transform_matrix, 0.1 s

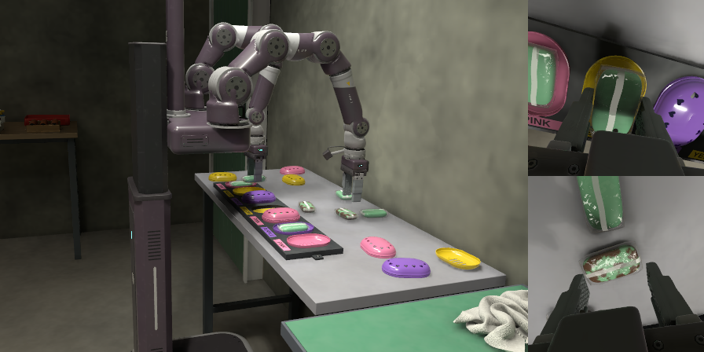R 476 -171 79, 0 1 -100, -8 -100 -1, 66. L 252 153 75, 1 0 -100, 9 -100 0, 49. Base. Camera -327 -1597 520, 32 92 -23, 94 -33 3
right matrix: 0.997 -0.082 -0.001 0.476 -0.082 -0.997 0.005 -0.171 -0.002 -0.005 -1.000 0.079; gripper: 0.066
left matrix: 0.996 0.094 0.007 0.252 0.094 -0.996 -0.002 0.153 0.006 0.002 -1.000 0.075; gripper: 0.049
base: 0.000 0.000 0.000

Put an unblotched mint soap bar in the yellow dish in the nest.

right matrix: 0.995 -0.099 0.006 0.518 -0.099 -0.995 0.003 -0.172 0.006 -0.004 -1.000 0.078
left matrix: 1.000 -0.002 -0.003 0.235 -0.002 -1.000 0.001 0.153 -0.003 -0.001 -1.000 0.065; gripper: 0.045
